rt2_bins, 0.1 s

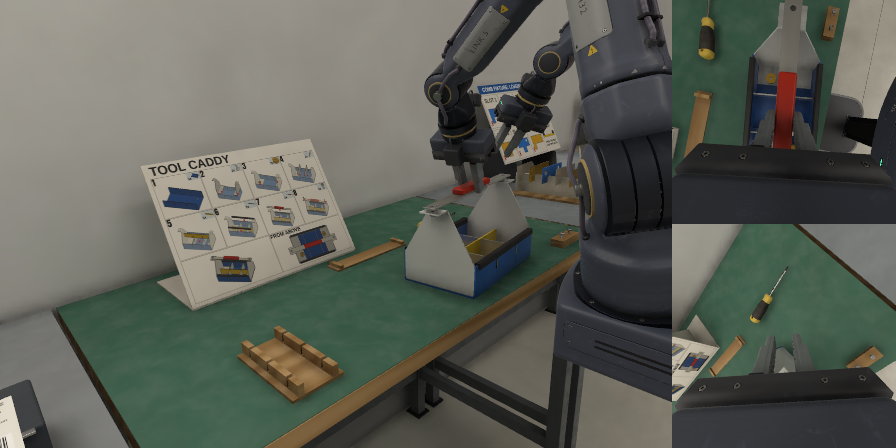R 481 -221 1070, 50 -2 -87, -59 -74 -32, 22. L 423 -10 1032, 5 -42 -91, -99 -12 0, 23. Base. Camera -103 781 1253, 74 -60 -30, -65 -76 -6

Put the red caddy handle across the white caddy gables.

0 128 128 128 128 128 128 205 128 128 127 128 128 128 255 128 128 128
